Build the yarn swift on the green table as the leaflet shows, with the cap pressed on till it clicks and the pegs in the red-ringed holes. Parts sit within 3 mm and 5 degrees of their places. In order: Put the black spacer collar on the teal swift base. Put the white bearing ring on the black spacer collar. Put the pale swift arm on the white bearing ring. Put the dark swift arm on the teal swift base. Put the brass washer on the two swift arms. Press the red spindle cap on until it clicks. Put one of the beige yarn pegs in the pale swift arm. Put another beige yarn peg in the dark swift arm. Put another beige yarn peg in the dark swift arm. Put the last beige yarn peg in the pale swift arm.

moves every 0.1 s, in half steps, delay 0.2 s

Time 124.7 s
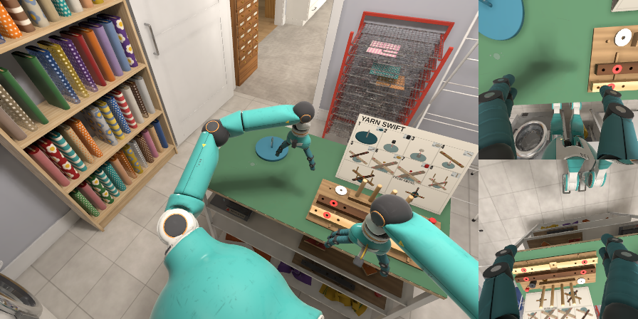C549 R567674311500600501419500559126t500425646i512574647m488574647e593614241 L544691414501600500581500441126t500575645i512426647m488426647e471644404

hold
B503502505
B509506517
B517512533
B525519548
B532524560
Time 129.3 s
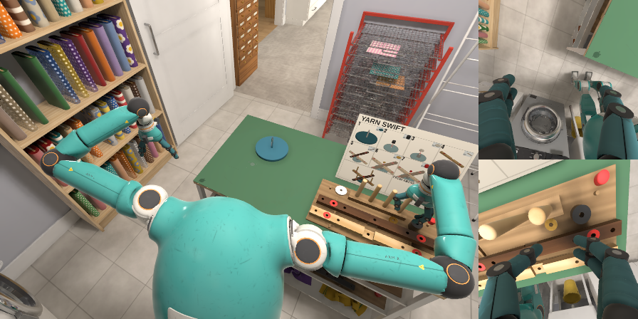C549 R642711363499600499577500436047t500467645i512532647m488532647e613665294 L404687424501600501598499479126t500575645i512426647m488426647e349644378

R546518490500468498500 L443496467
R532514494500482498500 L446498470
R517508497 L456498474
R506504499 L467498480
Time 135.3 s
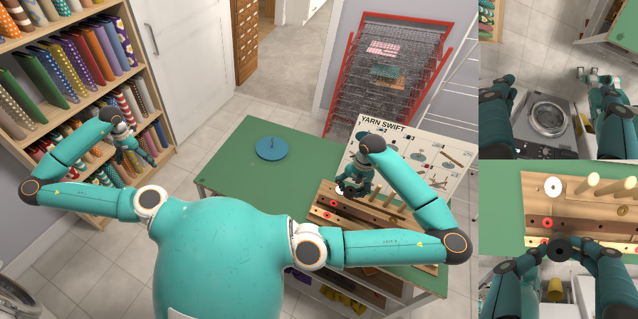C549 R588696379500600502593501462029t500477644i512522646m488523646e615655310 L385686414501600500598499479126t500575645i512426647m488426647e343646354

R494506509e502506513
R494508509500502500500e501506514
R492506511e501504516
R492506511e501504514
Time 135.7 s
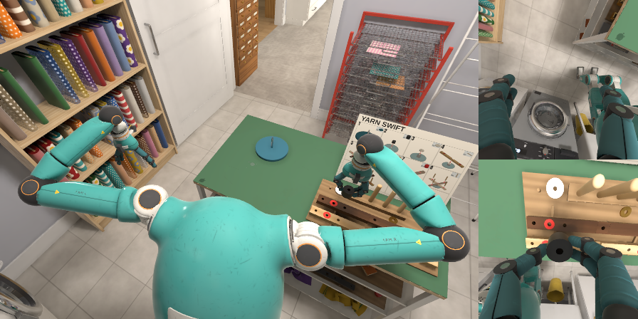C549 R587698380500600502592501462029t500477644i512522646m488523646e615656312 L385686414501600500598499479126t500575645i512426647m488426647e343646354

R490508512e501502518
R489508514e501500518
R489506514e501500518
R487506514e500500520
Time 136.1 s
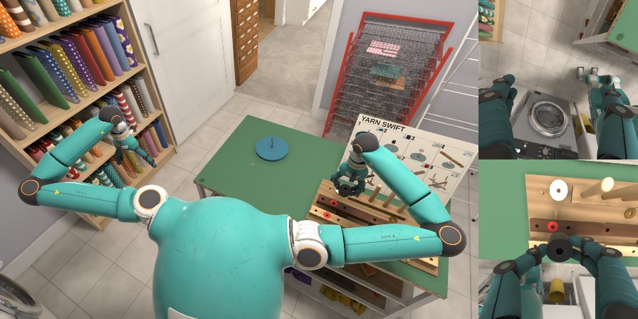C549 R585699383500600502592501461029t500477644i512522646m488523646e616656316 L385686414501600500598499479126t500575645i512426647m488426647e343646354

R487506516e500498522 Le499506504
R487506518e498492522
R487504516e499492518
R487502516e497486518
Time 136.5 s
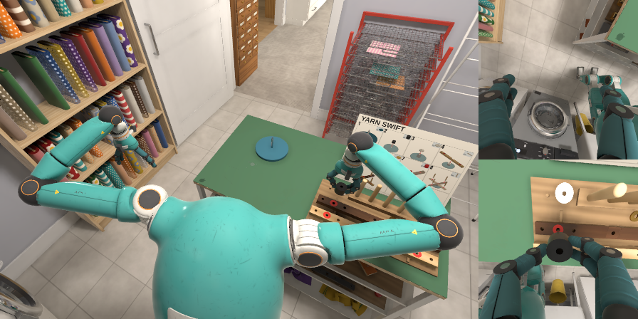C549 R583701386500600502592501461029t500477644i512522646m488523646e616656319 L385686414501600500598499479126t500575645i512426647m488426647e343646355

R487502514500498500500e497484516
R490500512e497488516
R492500511e501504514
R490502510e506528523
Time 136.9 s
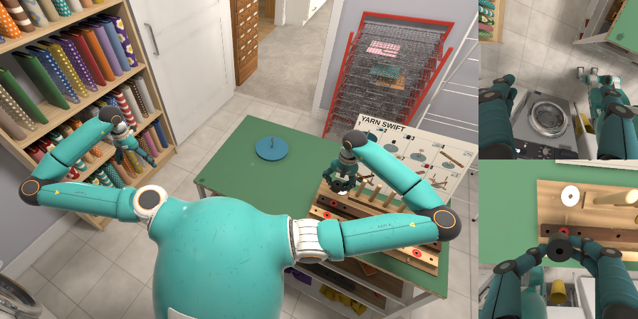C549 R580701389500600502592500462029t500477644i512522646m488523646e615653323 L385686414501600500598499479126t500575645i512426647m488426647e343647355

R487500514e508544534
R485500518500498500500
R480498523
R477496524500498500500e498522544
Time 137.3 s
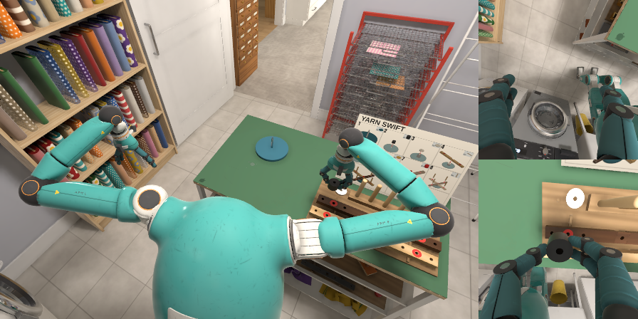C549 R578701392500600502593501462029t500477644i512522646m488523646e616657328 L385686414501600500598499479126t500575645i512426647m488426647e343647355

R479494525e493496537
R482492521e493482527
R483490517500498500500e494480519
R487490514e493476517
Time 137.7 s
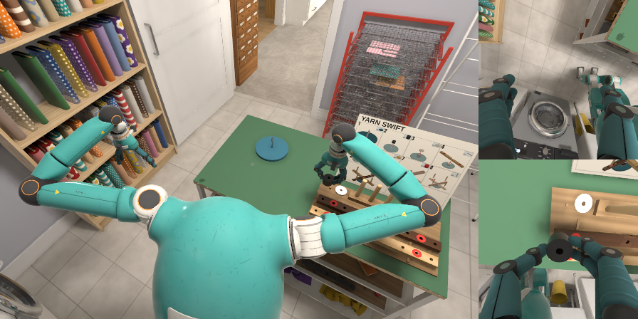C549 R574700397500600502593500463029t500477644i512522646m488523646e616662337 L385686414501600500598499479126t500575645i512426647m488426647e343647355

R490490512e494474511
R490488510e494476509
R490492508e495478507
R494490509e495480507
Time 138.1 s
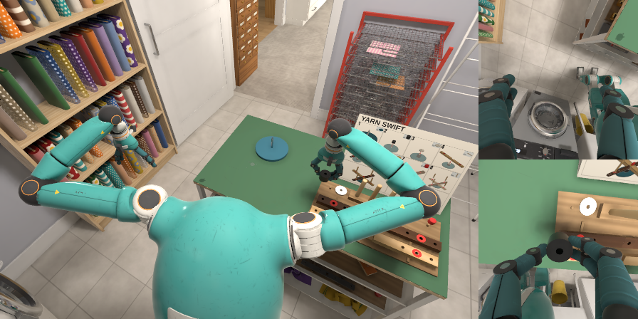C549 R571698400500600501593500464029t500477644i512522646m488523646e615657341 L385686414501600500598499480126t500575645i512426647m488426647e343647355

R497490508e495482505
R495492507e495482505
R495492505502502500500e495486503
R497492504e496486501
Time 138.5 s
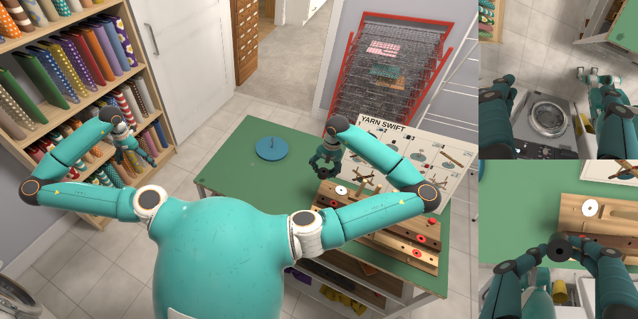C549 R569696402500600501593500464029t500477644i512522646m488523646e614652343 L385686414501600500598499479126t500575645i512426647m488426647e343647355

R500494502e498490500
R499494504e498492502
R497498504e497494504
R498498502e498494502
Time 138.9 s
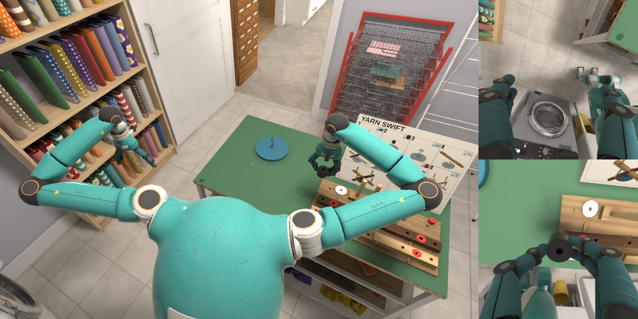C549 R569695403500600502593501463029t500477644i512522646m488523646e613650343 L385686414501600500598499479126t500575645i512426647m488426647e343647355

hold
hold
hold
R491502517
R479504537
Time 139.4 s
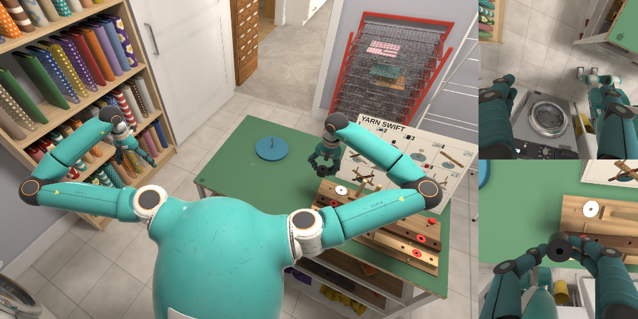C549 R569695403500600502593501463029t500477644i512522646m488523646e613649343 L385686414501600500598499479126t500575645i512426647m488426647e343647355

R468508553498496500500
R460510564498492498500
R454512575500482498500
R449514582502474498500
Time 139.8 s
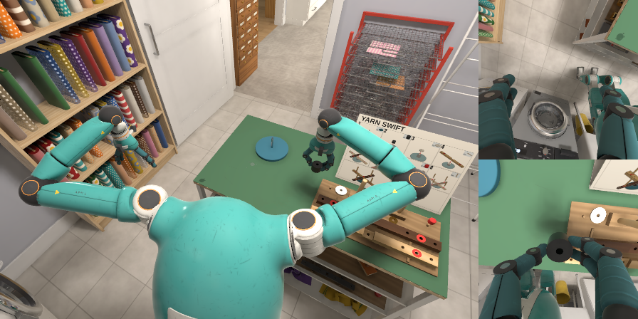C549 R564696411500600501594500465029t500477644i512522646m488523646e611651352 L385686414501600500598499479126t500575645i512426647m488426647e343647355

R446514588500472500500
R446514588500470500500e442510585
R445514590500470498500
R446512588502470498500
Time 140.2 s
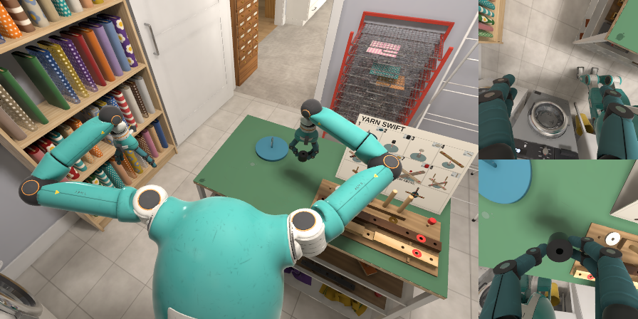C549 R553698429500600501598500483029t500477644i512522646m488523646e602656371 L385686414501600500598500479126t500575645i512426647m488426647e343647355

R444512587502470498500
R446514586500472498500
R448514584500478500500
R451512579502484500500
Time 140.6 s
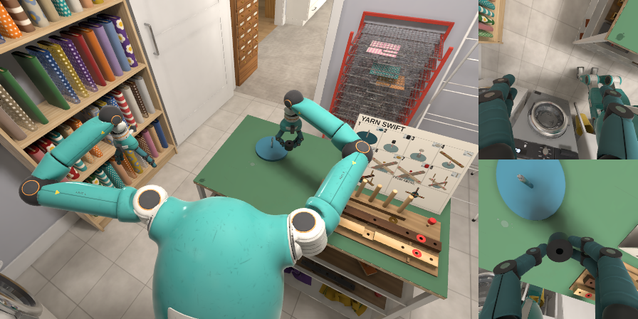C549 R541701448502600501600498505029t500477644i512522646m488523646e587658388 L385686414501600500598500479126t500575645i512426647m488426647e343647355

R459510568
R465510557
R477510539
R486508524
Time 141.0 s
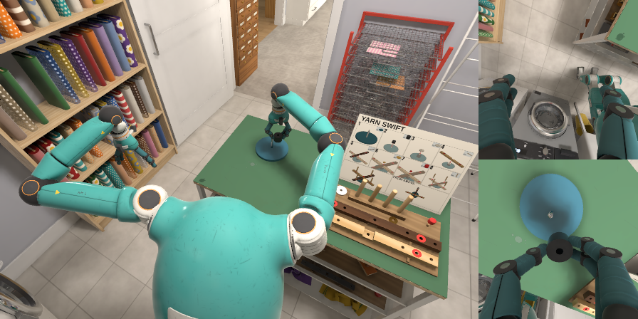C549 R531704464501600501599498515029t500477644i512522646m488523646e569659399 L385686414501600500598500479126t500575645i512426647m488426647e343647355

R494506513
hold
hold
hold
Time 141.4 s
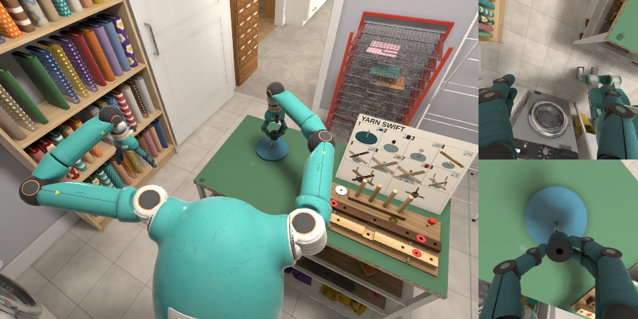C549 R528705469502600502599498514029t500477644i512522646m488523646e561660403 L385686414501600500598499479126t500575645i512426647m488426647e343647355

hold
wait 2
R496504509
R493508519
R492508521
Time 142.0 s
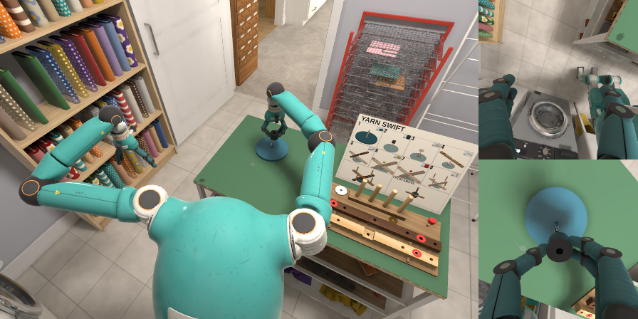C549 R528706470501600502599498514029t500477644i512522646m488523646e561660403 L385686414501600500598499479126t500575645i512426647m488426647e343647355

R493506515
R497508508500500500500
R500512502
R500516500
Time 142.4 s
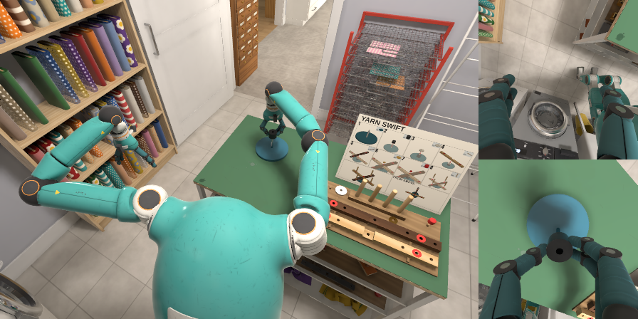C549 R527707473501600502599498514029t500477644i512522646m488523646e556660404 L385686414501600500598499479126t500575645i512426647m488426647e343647355

R500516500
R500514500
R500510500
R500506498
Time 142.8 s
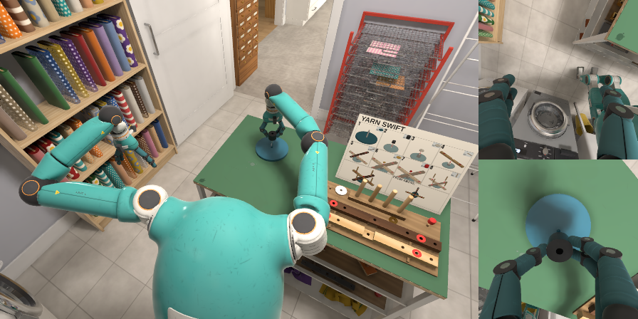C549 R527711473501600502599499514029t500477644i512522646m488523646e556662404 L385686414501600500598499479126t500575645i512426647m488426647e343647355

hold
R502502500
R503502505
R499502504
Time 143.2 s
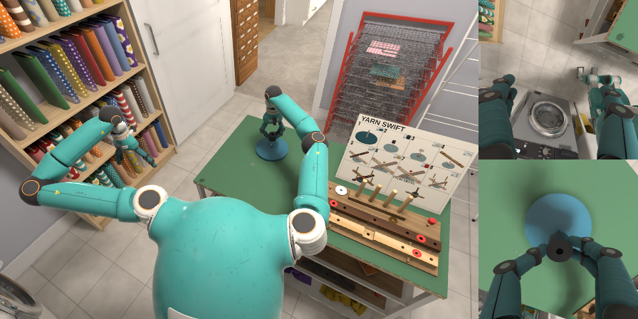C549 R527712473501600502599498514029t500477644i512522646m488523646e557662404 L385686414501600500598499479126t500575645i512426647m488426647e343647355

R496500501
R496502499
R500502498
hold
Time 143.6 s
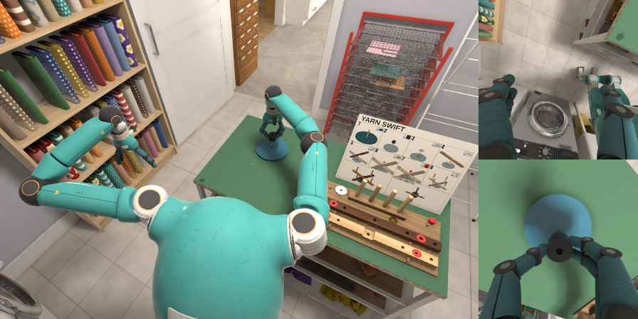C549 R527712473501600502599498514029t500477644i512522646m488524646e556663404 L385686414501600500598499479126t500575645i512426647m488426647e343647355

hold
hold
R500516500
R500534500
R500546498
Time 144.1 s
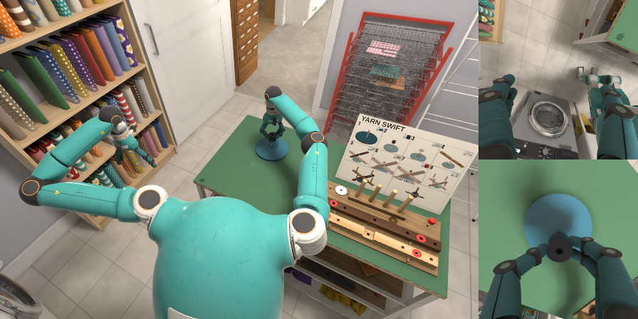C549 R527712473501600502599499514029t500477644i512522646m488523646e556663404 L385686414501600500598499479126t500575645i512426647m488426647e343647355

R500546498
R500542500
R500536500
R500526500
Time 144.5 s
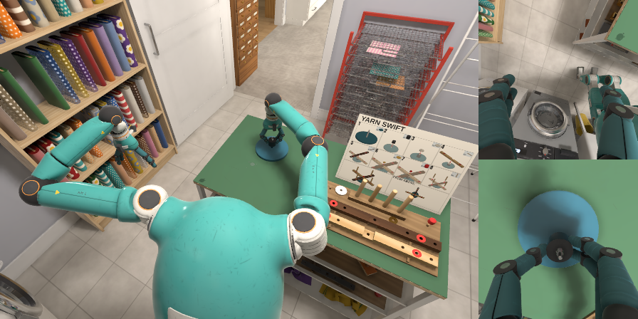C549 R527723473501600502599499514029t500477644i512522646m488523646e557668404 L385686414501600500598499479126t500575645i512426647m488426647e343647355

R500518498
R500510498
hold
hold
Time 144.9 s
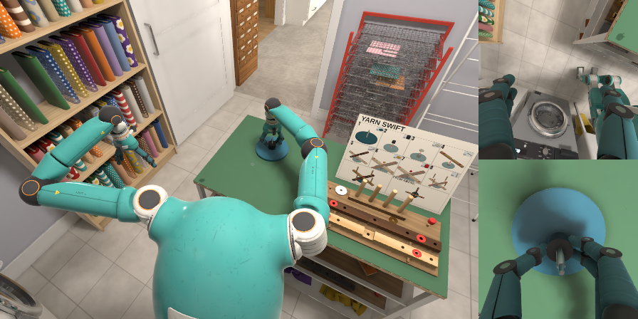C549 R527727473501600502599499514029t500477644i512522646m488523646e558670404 L385686414501600500598499479126t500575645i512426647m488426647e343647355

hold
Rt500517494i500484496m500481495
Rt500505501i500499502m500497501
Rt500479507i500522506m500524506
Rt500458504i500539504m500538503
R500502500t500452499i500540500m500544499
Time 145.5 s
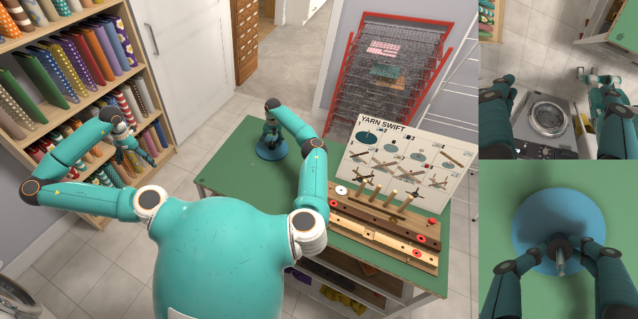C549 R527727473501600502599499514030t500476645i512523647m488524647e558670404 L385686414501600500598499479126t500575645i512426647m488426647e343647355

Rt500466494i500527496m500530495
Ri500519495m500518495
Rt500495498
hold
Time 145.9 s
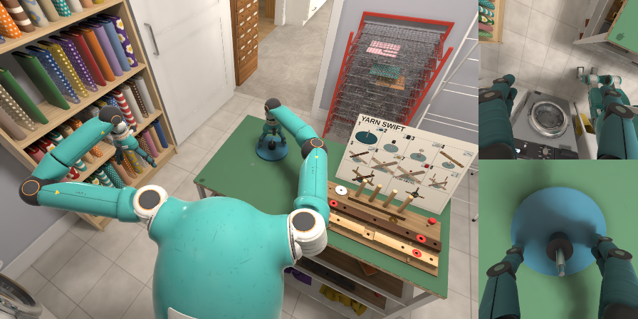C549 R527727473501600502599499514116t500431648i512562650m488566649e557671404 L385686414501600500598499479126t500575645i512426647m488426647e343647355

hold
Rt500499500
R500490500t500510500i500492500m500491500
R500470500t500512500i500489500m500488500
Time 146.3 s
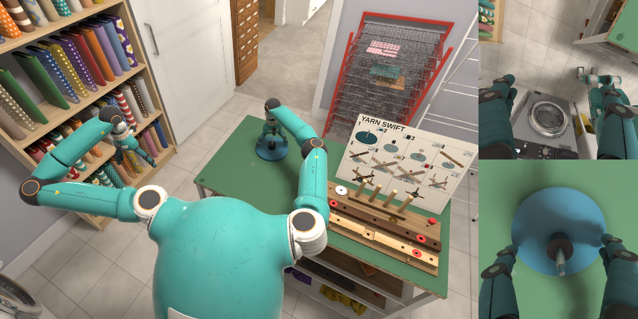C549 R527727473501600502599499514126t500426646i512573647m488574646e557670404 L385686414501600500598499479126t500575645i512426647m488426647e343647355

R506454491i500490499m500488500
R517446473t500507499i500490499m500489500
R533446453t500506500i500490500m500488500
R546448437498500502500t500506500i500488500m500488500
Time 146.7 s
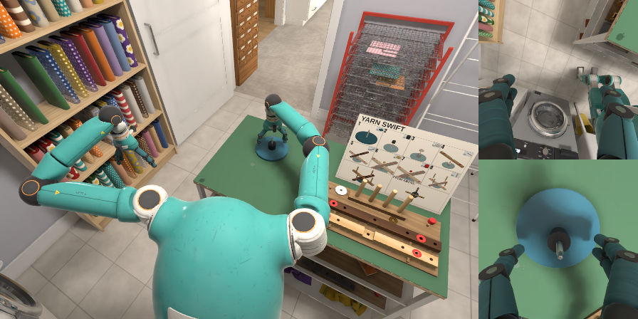C549 R527720471501600502599498514107t500438646i512562647m488561647e559668404 L385686414501600500598499479126t500575645i512426647m488426647e343647355

R556456429t500506500i500488500m500489500
R561462424t500507499i500489498m500488495
R563470422t500507500i500488493m500488491
R567476423t500508499i500488487m500487485
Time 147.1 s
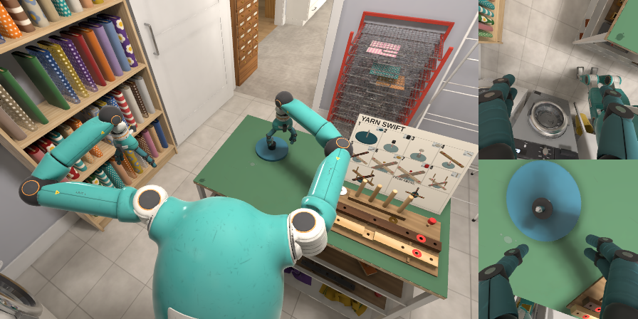C549 R539709456501600502599499514083t500446646i512547646m488545646e580662394 L385686414501600500598499479126t500575645i512426647m488426647e343647355

R568484425t500508497i500489486m500496493
R572492426t500509494i500496493m500496493
R574502426498492500500t500509490i500498495m500498496
R578512429500480500500t500508491
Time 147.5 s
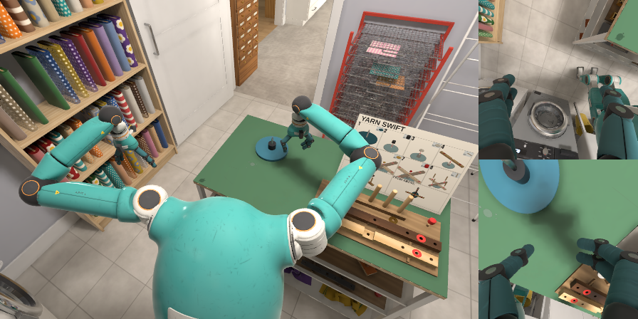C549 R554705439501600502599499514060t500456643i512533633m488534634e597660379 L385686414501600500598499479126t500575645i512426647m488426647e343647355

R577520433500474500500i500499498
R578526437498470500500t500503496
R578530439498470500500t500503495
R578536441500470500500t500502500i500499500m500499500
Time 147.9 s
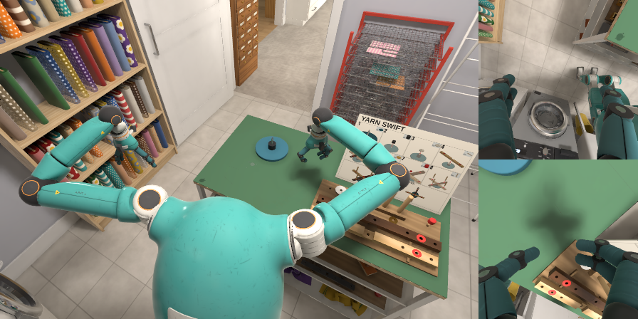C549 R568708426502600502596498529050t500464634i512532631m488532630e607660365 L385686414501600500598499479126t500575645i512426647m488426647e343647355

R575538442500470498500t500503501i500496499m500497499
R573538446500472498500t500500499i500501500m500501500
R565536453500478500500t500500497i500501500m500501500
R554532459500488500500
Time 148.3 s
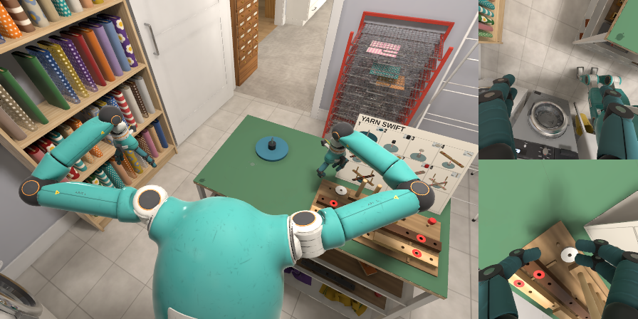C549 R585716414502600503587497549046t500467633i512530630m488530630e614658346 L385686414501600500598499479126t500575645i512426647m488426647e343647355

R540528469500494500500
R526522480
R516516489
R507510495
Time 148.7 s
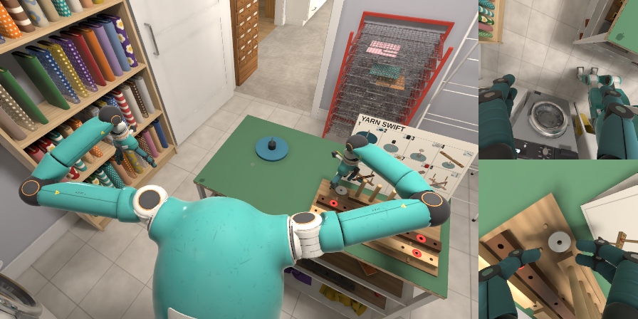C549 R595722406502600504582496557048t500467630i512532630m488532630e615654334 L385686414501600500598499479126t500575645i512426647m488426647e343647355

hold
hold
hold
hold
R500518500
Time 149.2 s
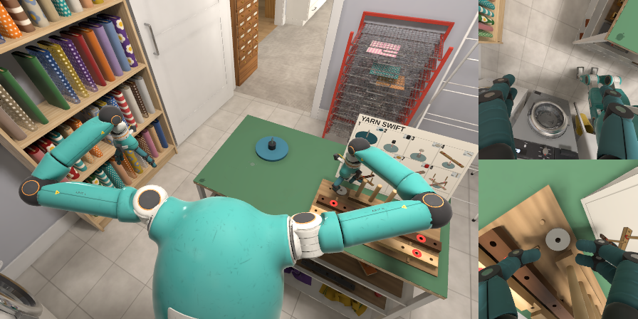C549 R596724405502600503582496557048t500467629i512532630m488532630e615654332 L385686414501600500598499479126t500575645i512426647m488426647e343647355

R500538498
R500548498500500498500
R502546498
R500536498
R500526500e499500508
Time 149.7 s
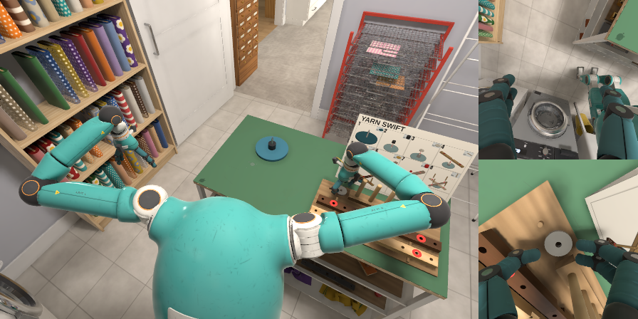C549 R596731405502600503582496556048t500467629i512532630m488532630e616656333 L385686414501600500598499479126t500575645i512426647m488426647e343647355

Re499498506
R500502500500500500500
hold
hold
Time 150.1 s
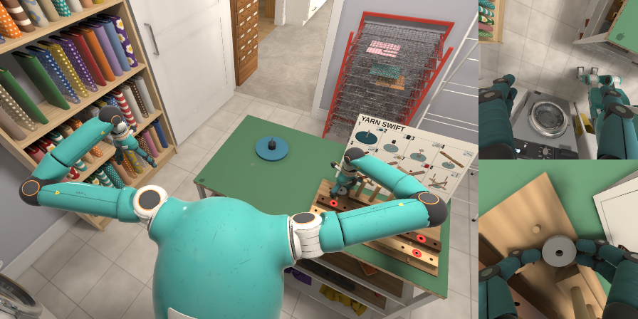C549 R597736405503600504582496557048t500467629i512532630m488532630e616657334 L385686414501600500598499479126t500575645i512426647m488426647e343647355

R502502500t500503501i500496500m500496500
Rt500504501
Ri500495500m500495500
Rt500506500i500495500m500495500
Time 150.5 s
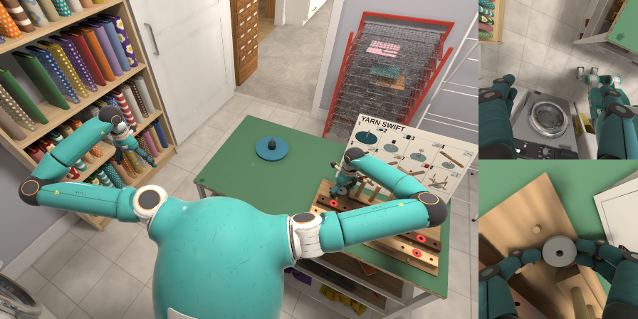C549 R596736405502600503582496557045t500468629i512530630m488530630e616657334 L385686414501600500598499479126t500575645i512426647m488426647e343647355

Rt500501500i500500501m500500501
Rt500508498i500495498m500495498
Rt500514494i500489495m500489495
Rt500519491i500484493m500485493
Rt500518492i500485494
Rt500519492m500484494
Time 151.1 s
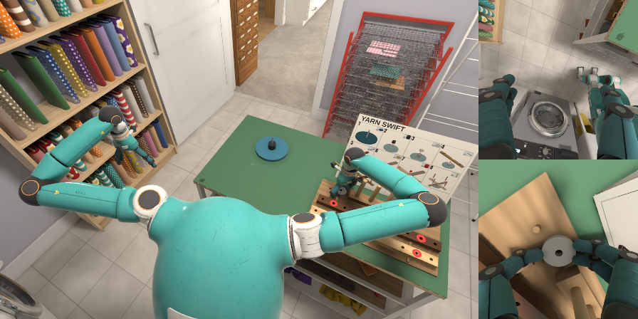C549 R596736405502600503582496557039t500471629i512527630m488527630e616657334 L385686414501600500598499479126t500575645i512426647m488426647e343647355

Rm500485494
Rt500518492i500486495
Rt500517492i500487495m500486495
R502500500t500517493i500487496m500487495
